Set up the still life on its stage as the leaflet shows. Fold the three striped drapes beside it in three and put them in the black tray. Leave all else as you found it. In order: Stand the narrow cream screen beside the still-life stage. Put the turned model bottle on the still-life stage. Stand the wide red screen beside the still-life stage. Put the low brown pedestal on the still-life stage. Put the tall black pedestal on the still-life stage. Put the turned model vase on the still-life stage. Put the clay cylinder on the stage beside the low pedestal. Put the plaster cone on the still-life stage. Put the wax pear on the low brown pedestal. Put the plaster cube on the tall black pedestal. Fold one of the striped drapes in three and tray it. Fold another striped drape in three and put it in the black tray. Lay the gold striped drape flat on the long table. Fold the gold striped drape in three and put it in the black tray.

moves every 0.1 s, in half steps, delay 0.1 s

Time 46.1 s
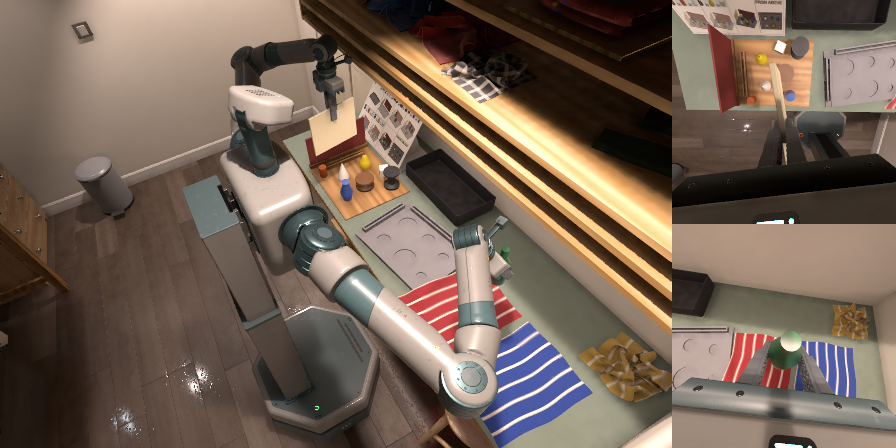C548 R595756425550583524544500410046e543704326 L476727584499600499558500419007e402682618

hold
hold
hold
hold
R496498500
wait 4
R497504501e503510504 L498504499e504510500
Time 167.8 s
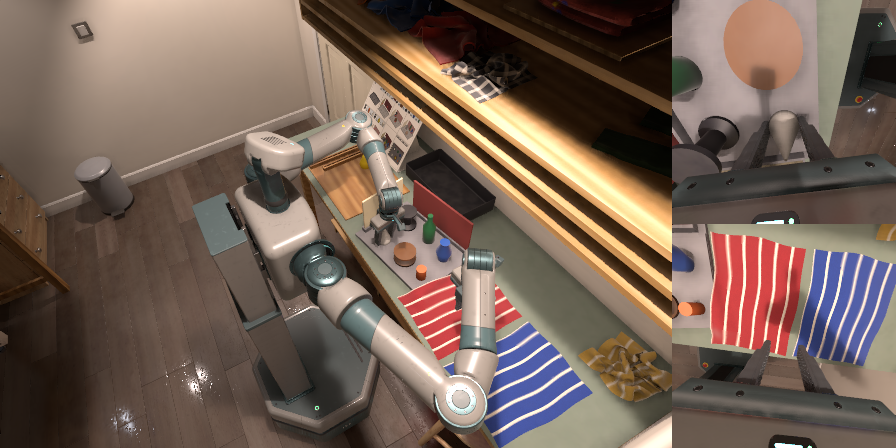C548 R569786405500600500544500410049e542729325 L516824514490598514418500443053e497737582

L497498501500500500519
hold
hold
hold
hold
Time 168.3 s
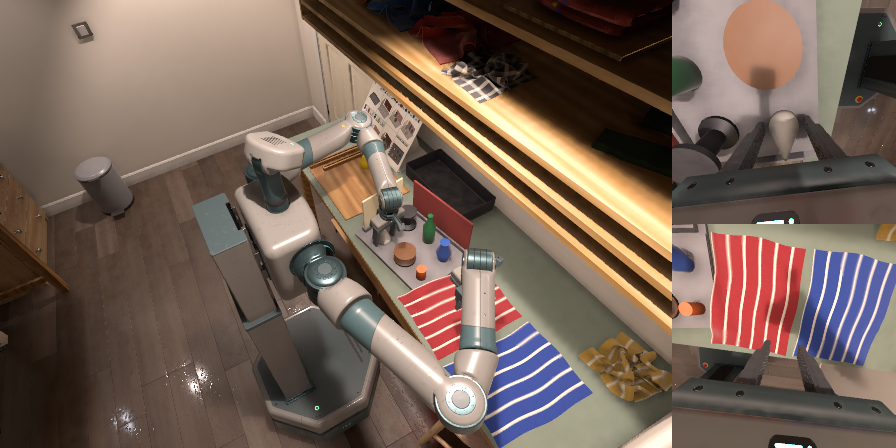C548 R569786405500600500544500410049e542729325 L516824514490598514418500443072e497737582

hold
L498492499
L498482499
L498464499
L497448501
L497428501
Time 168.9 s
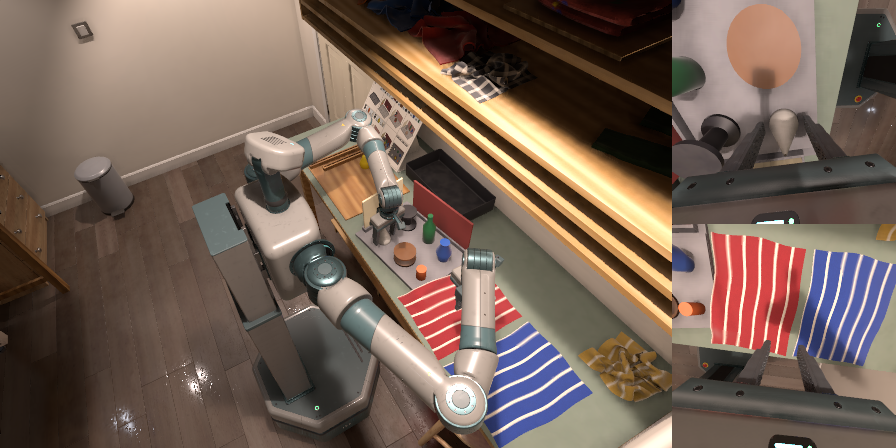C548 R569786405500600500544500410049e542729325 L516821514490598514418500443072e497735582

L497412501
L497394501
L497380501
L496372507500496500500
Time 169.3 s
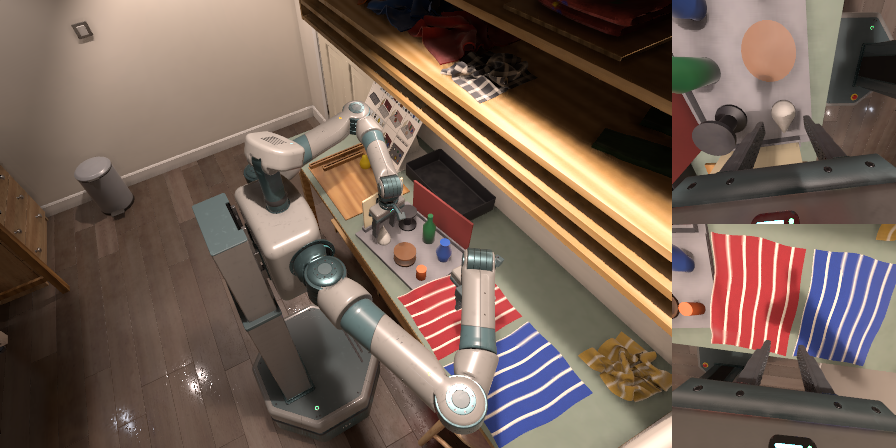C548 R569786405500600500544500410049e542729325 L516808514490599514418500443072e497727583

L493370517498494499503e472412517
L486374533497486498500e451416534
L479382550496478495500
L472396569494470494500
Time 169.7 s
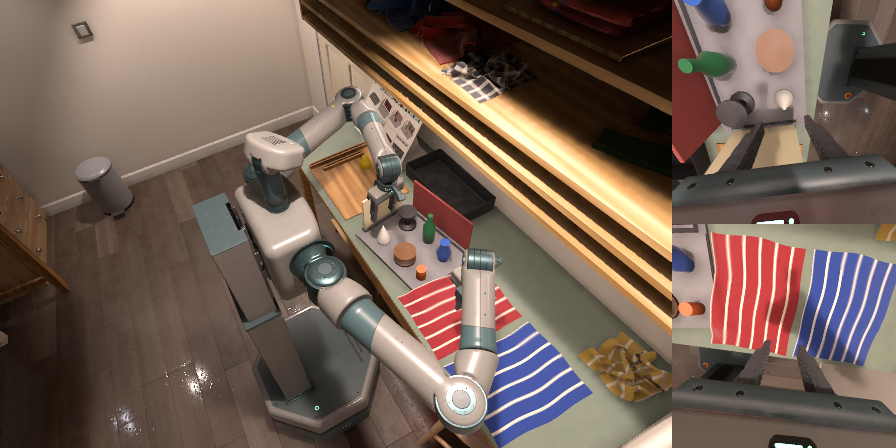C548 R569786405500600500544500410049e542729325 L515788516491599513420500440075e493713586

L469408584492464493500
L467428596492460493500
L464448604494458494503
L464470608497456494500
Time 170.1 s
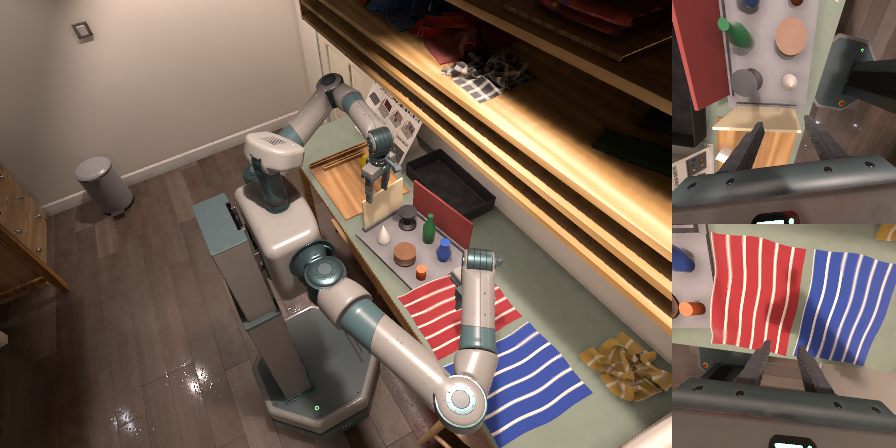C548 R569786405500600500544500410049e542729325 L511774529493599507433500425075e477705597

L465486611498454495500
L466498614498454495500e377514559
L466502614498454495500
L466504614498454495500
